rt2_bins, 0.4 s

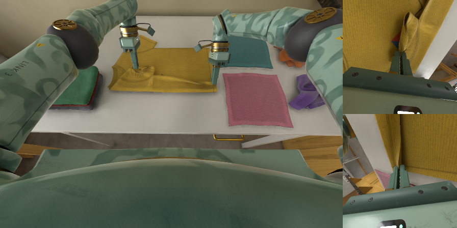R 490 -189 808, -64 0 -77, 77 0 -64, 4. L 570 165 818, -43 0 -90, -90 0 43, 4. Base. Head 0 69. Camera 146 0 1288, 36 0 -93, 0 -100 0

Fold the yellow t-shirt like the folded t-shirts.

0 128 129 126 128 130 128 251 126 128 126 128 128 128 242 128 128 128 128 128
